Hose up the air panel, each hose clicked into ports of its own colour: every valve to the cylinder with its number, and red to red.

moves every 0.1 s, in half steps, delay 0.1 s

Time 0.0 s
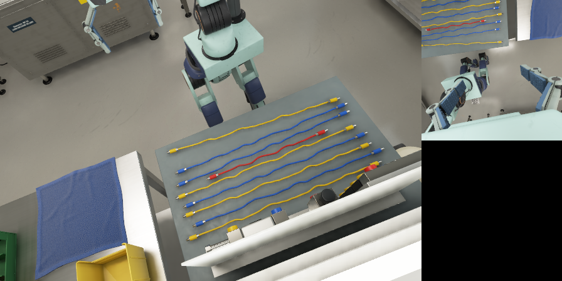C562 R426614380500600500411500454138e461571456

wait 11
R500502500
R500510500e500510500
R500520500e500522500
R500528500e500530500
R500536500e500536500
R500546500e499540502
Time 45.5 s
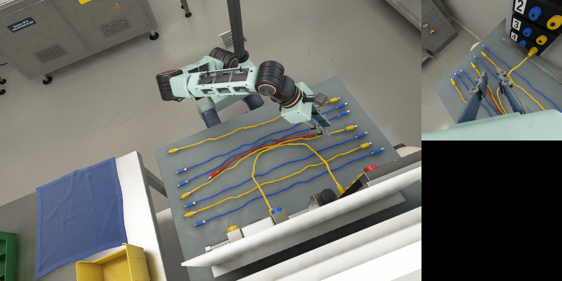C562 R553695346559580489482500402024e435670382

R595534494500466506500e607528449
R594540486500468506500
R594544482498468506500
R586546481498472504500
R579546480498474504500
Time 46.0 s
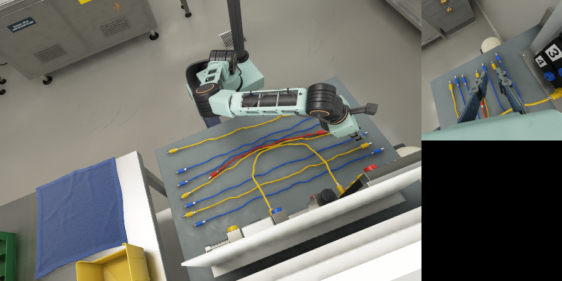C562 R579704343555583509515501401024e466678369

R561542482497480503500
R550540484497484501500
R532534485498488499500
R522530488498492499500
R512518492
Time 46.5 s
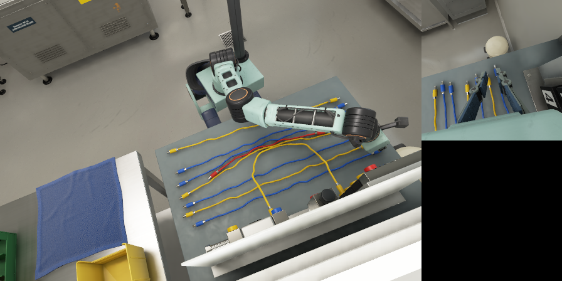C562 R595716339550585519534501406024e489687368

R503506497500500500500
hold
hold
R501504498500500494500
R501512498503500486500
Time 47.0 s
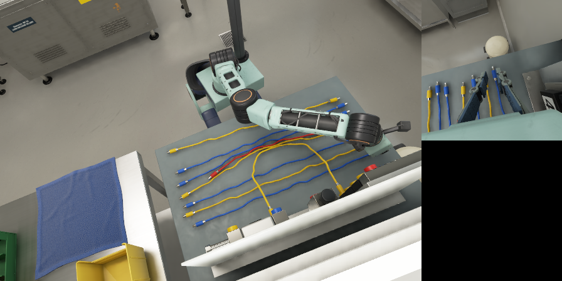C562 R597718338550585519535501406024e491688368

R499520497508502480500
R501522498510502476500e441528480
R501526498508500475500e441524485
R501528498507500477500e447526487
R499528497507500483500e458526492
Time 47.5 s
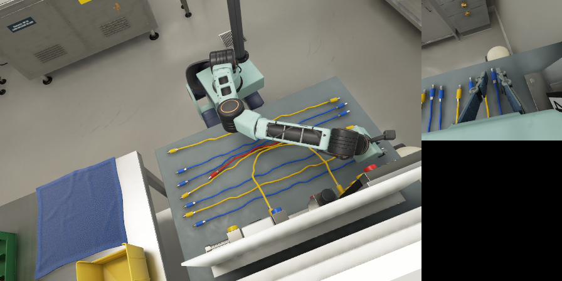C562 R597723337564573523534500406024e478695363

R498526499505500487500e471522492
R499520502503500493500e482510497
R500516500502500496500e487502501
hold
hold
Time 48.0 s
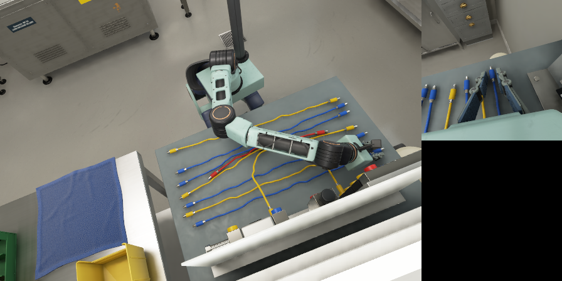C562 R597730337572565526534500406024e471699361

R500500500500500500500
R500500500500500500475
hold
hold
hold
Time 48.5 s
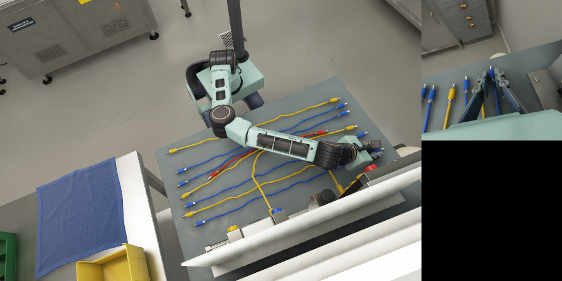C562 R597730337572564526534500406014e471699361

hold
hold
hold
hold
R497486507e493482506
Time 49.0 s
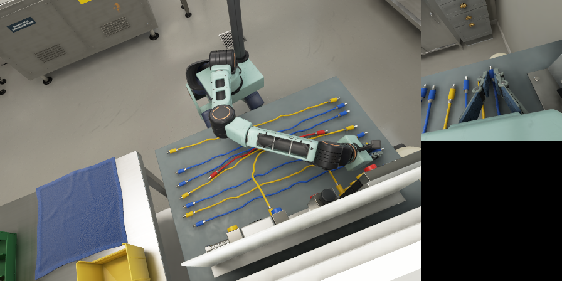C562 R597730337572565526534500406013e471699361

R493470517500502500500e485462511
R485458520500510500500e465450516
R479460520500518500500
R474468515500528500500
R473480508500534500500
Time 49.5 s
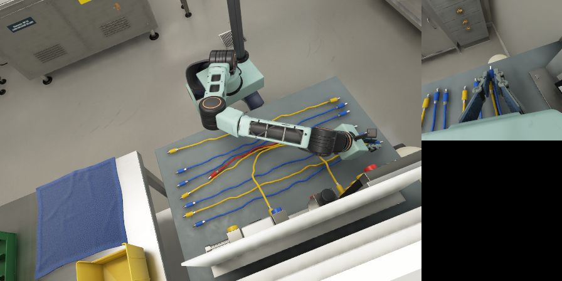C562 R593722341574565518524500403013e464689365

R474488505500536500500
R475492503500536500500
R476494501500536500500
R476496501500536500500
R477498499500538500500
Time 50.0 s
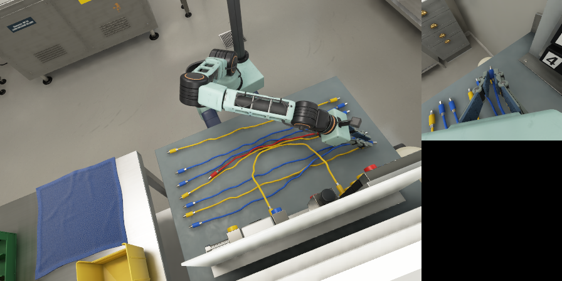C562 R586719342576564491489500401013e451669377

R477498499500538500500
R477498497499538502500
R477498497499536502500
R477500497502538501500
R478500495502538501500
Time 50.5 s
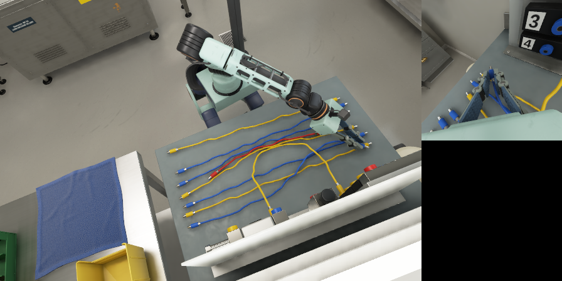C562 R580719342568564465455500411013e457645401

R480500492499536502500
R480500490499536502500
R480500490499534502500e557482566
R479498487499532502500e537492541
R478500480500534500500e522498515
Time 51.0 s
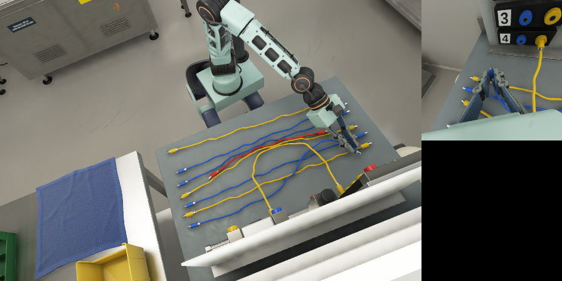C562 R574719339553564445428500430013e476634425

R481504473500536500500e513504488
R482504465498536499500e511510472
R484504461498534499500e511512461
R488504461500528500500e509514456
R494506457501524498500e508518449
